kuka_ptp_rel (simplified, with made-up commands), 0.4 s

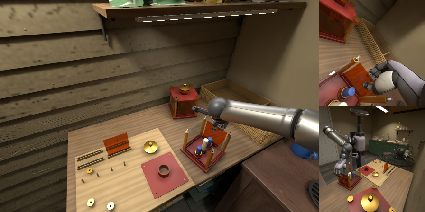R joints 129 42 38 94 -102 -66 97, 577 -268 125, 1 1 -100, 68 -73 0, 14, tips 13 26 105, 18 53 106, 4 52 105, -11 53 102. Torso joints 739. Base. Camera 138 -4 595, 79 -2 -61, -2 -100 0

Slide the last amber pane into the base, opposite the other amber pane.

PTP_REL {A1 1.35, A2 0.67, A3 1.65, A4 -0.26, A5 1.09, A6 -2.21, A7 -2.10}
GRIP(13.7)
SET_torso({t1 -0.9})
